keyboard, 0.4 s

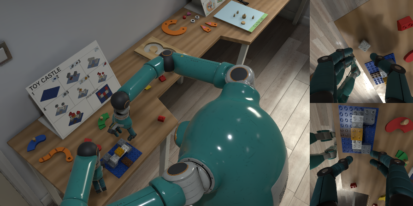R -129 1086 714, -1 100 -1, -85 -1 52, 40, tips 0 -29 145, 12 28 147, -12 28 147. L -219 1110 509, 1 100 0, -40 0 92, 41, tips 0 30 145, 12 -28 146, -12 -28 146. Base. Camera 1195, 0 77 64, 100 -1 0

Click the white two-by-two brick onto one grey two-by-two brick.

R> d34 r1 w86 q12 L> a4 f18 w6 e27 x1
